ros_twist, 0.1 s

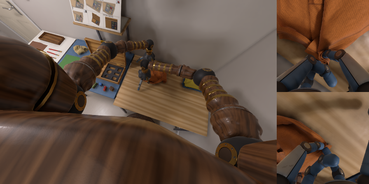R 591 112 30, 9 -1 -100, 15 99 0, 1, tips 0 -9 178, 140 0 161, -1 12 179, 26 0 113. L 791 118 26, -1 -8 -100, -100 2 0, 2, tips 0 8 177, -26 0 114, 1 -14 180, -141 0 161. Base. Head 18 69. Camera 93 19 933, 34 11 -93, 31 -95 0

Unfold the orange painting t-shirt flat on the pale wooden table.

right_twist: {linear: {x: -0.003, y: -0.016, z: 0.054}, angular: {x: -0.01, y: -0.01, z: 0.29}}
right_gripper: {position: 0.000}
right_thumb: {thumb_x: 0.000, thumb_y: 0.000, thumb_z: 0.000}
right_index: {index_x: 0.000, index_y: 0.000, index_z: 0.000}
right_middle: {middle_x: 0.000, middle_y: 0.000, middle_z: 0.000}
right_ring: {ring_x: 0.000, ring_y: 0.000, ring_z: 0.000}
left_twist: {linear: {x: 0.000, y: 0.000, z: 0.000}, angular: {x: 0.00, y: 0.00, z: 0.00}}
left_gripper: {position: 0.000}
left_thumb: {thumb_x: 0.000, thumb_y: 0.000, thumb_z: 0.000}
left_index: {index_x: 0.000, index_y: 0.000, index_z: 0.000}
left_middle: {middle_x: 0.000, middle_y: 0.000, middle_z: 0.000}
left_ring: {ring_x: 0.000, ring_y: 0.000, ring_z: 0.000}
cmd_vel: {linear: {x: 0.000, y: 0.000}, angular: {z: 0.00}}
head: {pan: 0.00, tilt: 0.00}
